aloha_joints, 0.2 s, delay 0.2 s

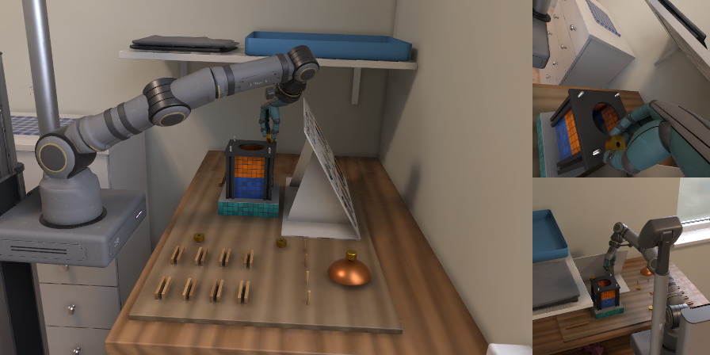R joints 6 59 60 34 -11 105 -91, 509 186 1032, 0 1 -100, -56 83 1, 18, tips 13 24 105, 20 53 106, 5 55 105. Torso joints 495. Base. Camera 579 -1007 1344, -6 94 -34, 100 8 3
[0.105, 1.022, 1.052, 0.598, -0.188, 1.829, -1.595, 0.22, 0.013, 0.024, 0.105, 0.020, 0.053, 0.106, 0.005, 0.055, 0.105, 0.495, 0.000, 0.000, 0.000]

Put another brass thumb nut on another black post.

[0.148, 1.018, 1.050, 0.689, -0.187, 1.781, -1.619, 0.04, 0.014, 0.034, 0.102, 0.019, 0.047, 0.104, 0.005, 0.051, 0.103, 0.495, 0.000, 0.000, 0.000]
